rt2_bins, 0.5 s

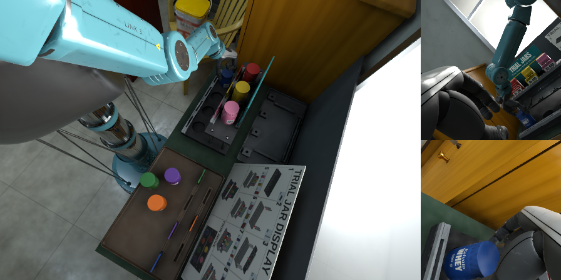R 511 -117 941, -3 -25 -97, 100 -7 -1, 37, tips 15 11 125, 15 83 125, 6 43 69. L 246 141 1079, 42 -52 -75, -48 57 -67, 22, tips 15 -28 125, 21 -65 125, 4 -65 126. Base. Camera 85 -481 1578, 27 24 -93, 79 -61 7

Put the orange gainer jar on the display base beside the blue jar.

0 97 118 164 127 129 130 144 128 127 128 128 129 128 128 129 130 128 128 128 128 128 128 197 128 128 128 128 128 128 128 128 128 128 128 128
